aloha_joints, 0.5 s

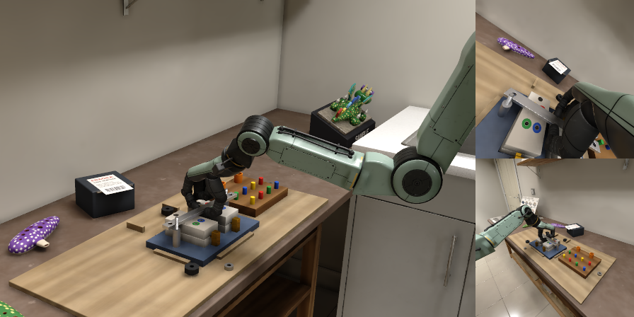R joints -38 15 90 -21 -70 32, 589 330 868, 5 0 -100, 99 12 5, 5, tips 22 38 129, 25 71 131, 8 52 78, -14 50 71. Torso joints 713. Base. Camera -459 1140 1477, 71 -62 -33, -64 -76 5
[-0.661, 0.253, 1.567, -0.358, -1.219, 0.555, 0.04, 0.022, 0.038, 0.129, 0.025, 0.071, 0.131, 0.008, 0.052, 0.078, -0.014, 0.050, 0.071, 0.713, 0.000, 0.000, 0.000]

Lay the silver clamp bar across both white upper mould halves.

[-0.659, 0.262, 1.636, -0.343, -1.288, 0.517, 0.00, 0.023, 0.047, 0.125, 0.026, 0.062, 0.126, 0.008, 0.054, 0.076, -0.014, 0.051, 0.067, 0.713, 0.000, 0.000, 0.000]
